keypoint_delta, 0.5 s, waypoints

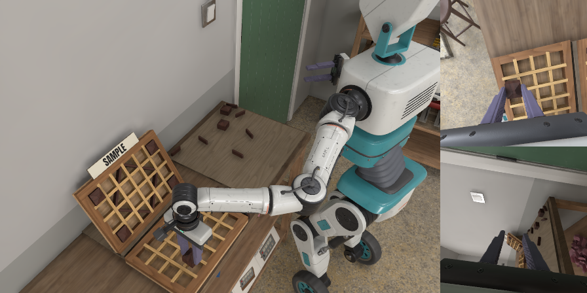R 368 874 1386, -97 0 -24, 0 100 1, 45. L -84 976 593, 1 100 2, -79 -1 61, 38. Base. Camera 1070, 0 68 73, 100 0 0

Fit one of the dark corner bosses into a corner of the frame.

R500501500 L480525461504501486492500504 B500500500
